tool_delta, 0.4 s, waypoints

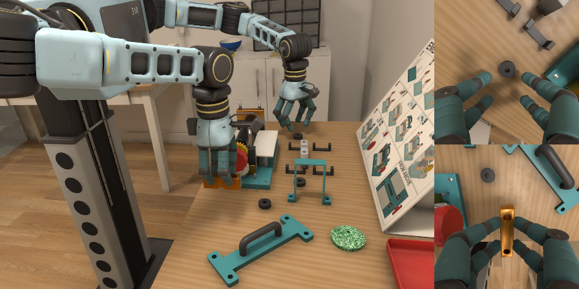R -29 356 550, 1 100 0, -25 0 -97, 11, tips 19 -13 130, 19 15 130, -19 14 130, -19 -14 130. L 188 412 886, -1 100 0, -90 -1 -44, 38, tips 18 27 131, 19 -27 131, -19 -27 131, -19 27 131. Base. Camera 1257, -5 46 89, 99 10 0

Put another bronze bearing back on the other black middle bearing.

R506419423500499500489t500523488i500465477m500465477r500533479 L500500500500500500501t500500500i500500500m500500500r500500500 B500500500
